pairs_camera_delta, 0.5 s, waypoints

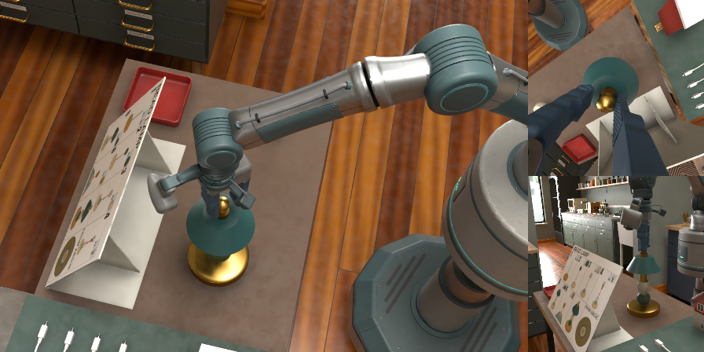R -92 60 1339, -7 48 88, -87 41 -29, 37. Base. Camera 2241, 8 -48 -88

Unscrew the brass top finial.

position x=+2 y=-14 z=+7 rotation rx=-5.2 ry=+31.4 rz=+57.9
